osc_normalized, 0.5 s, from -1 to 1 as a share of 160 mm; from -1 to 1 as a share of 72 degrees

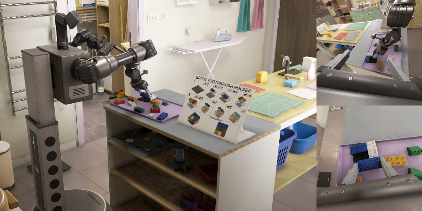R 599 -11 60, 56 16 -81, 28 -96 0, 62. L 506 167 291, 49 -75 -44, -85 -32 -42, 110. Base. Camera -842 -2090 870, 56 75 -33, 80 -60 0

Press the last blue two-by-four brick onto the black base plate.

[0.012, 0.000, -0.123, 0.000, 0.000, 0.000, 0.09, 0.000, 0.000, 0.000, 0.000, 0.000, 0.000, -1.00, 0.000, 0.000, 0.000]
